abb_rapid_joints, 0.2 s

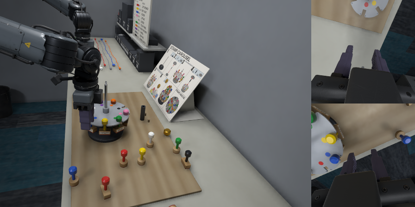R joints -36 12 6 112 -46 -71 57, 191 -276 146, 0 0 -100, -17 -98 0, 34. L joints -36 31 -20 120 -37 -72 -9, 143 203 169, 0 0 -100, -98 -20 0, 42. Torso joints 697. Base. Camera 246 -852 537, 23 85 -48, 97 -20 11
T_ROB_R: MoveAbsJ [-35.8,12.1,5.7,112.1,-46.0,-71.1,56.9], vmax, fine, tool0;
T_ROB_R: g_MoveTo 33.6;
T_ROB_L: MoveAbsJ [-36.2,30.7,-20.1,120.4,-36.5,-71.8,-8.9], vmax, fine, tool0;
T_ROB_L: g_MoveTo 42.4;
Set_torso [696.9];
Set_base [0.0,0.0,0.0];

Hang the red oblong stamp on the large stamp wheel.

T_ROB_R: MoveAbsJ [-29.8,2.4,22.7,107.6,-54.3,-74.2,60.2], vmax, fine, tool0;
T_ROB_L: MoveAbsJ [-36.1,30.6,-20.1,120.4,-36.5,-71.8,-8.9], vmax, fine, tool0;
Set_base [-0.1,0.0,0.0];
